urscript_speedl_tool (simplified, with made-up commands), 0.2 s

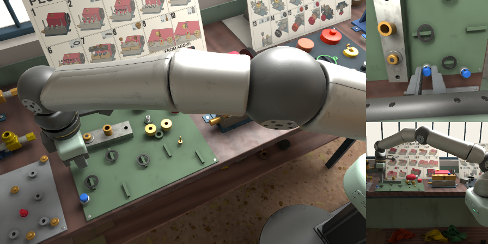R -219 581 327, 0 100 0, 45 0 -89, 16. Camera 621, 1 80 60, 100 -1 0

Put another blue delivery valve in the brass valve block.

speedl(in_tool([0.159, 0.013, -0.093, 0.00, 0.00, 0.00]), a=5)
rq_move(225)
